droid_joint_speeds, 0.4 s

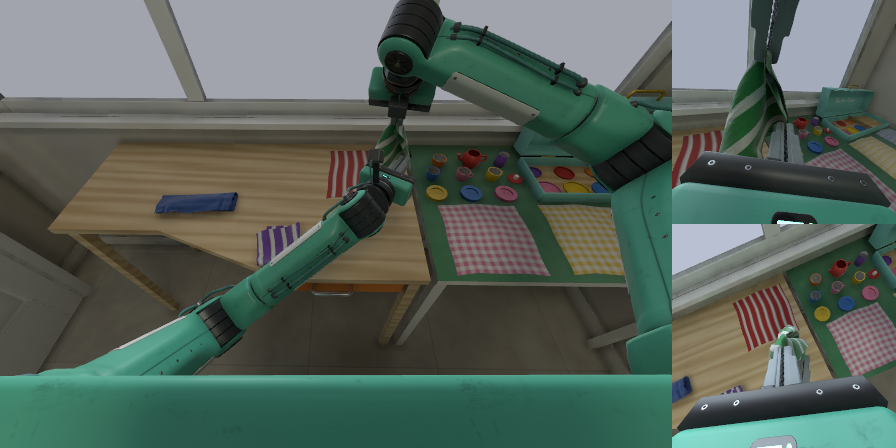R joints 87 30 -73 103 60 -103 79, 658 -133 1082, 48 -15 -86, -26 -96 1, 3. L joints 33 1 -53 102 -17 -45 41, 635 -161 985, 84 -53 -8, -53 -85 1, 2. Torso joints 612. Base. Head 0 52. Camera 131 -1 1395, 61 0 -79, 0 -100 0

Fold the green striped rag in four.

[0.07, -0.04, -0.02, -0.04, 0.05, -0.01, 0.02, 0.96, 0.04, 0.03, 0.01, 0.06, 0.07, -0.06, -0.03, 0.98, -0.001, 0.000, 0.000, 0.000, 0.00, 0.00]
